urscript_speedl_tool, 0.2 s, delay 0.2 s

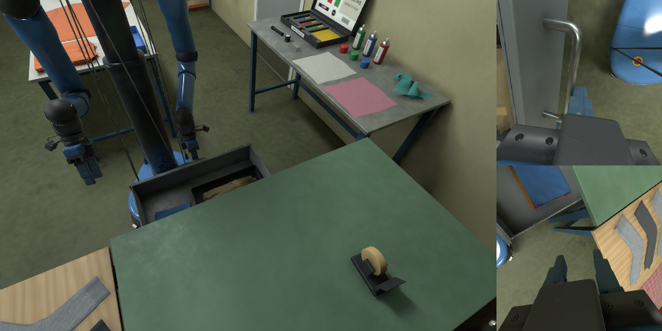R -501 701 504, 22 86 -45, 12 -48 -87, 44. L -239 952 802, 11 97 -22, -42 24 88, 0. Base. Camera 1007, 1 78 63, 100 -2 0

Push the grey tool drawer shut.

speedl(in_tool([0.000, 0.000, 0.000, 0.00, 0.00, 0.00]), a=5) # right
rq_move(136) # right
speedl(in_tool([-0.002, -0.074, 0.024, 0.13, 0.01, -0.01]), a=5) # left
rq_move(254) # left
set_base([0.000, 0.000, 0.00])
